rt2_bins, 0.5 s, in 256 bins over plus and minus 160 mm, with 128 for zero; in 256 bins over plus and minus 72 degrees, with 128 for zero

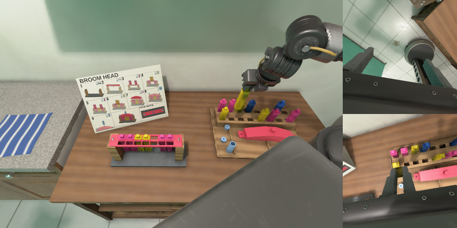R 405 -566 318, 43 -26 -86, -52 -86 0, 13. L 420 473 428, 0 0 -100, 0 -100 0, 110. Base. Head -30 50. Camera 117 -38 758, 56 -32 -77, -50 -87 0

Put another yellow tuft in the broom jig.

0 143 178 129 128 128 128 255 128 128 128 128 128 128 0 128 128 128 128 128
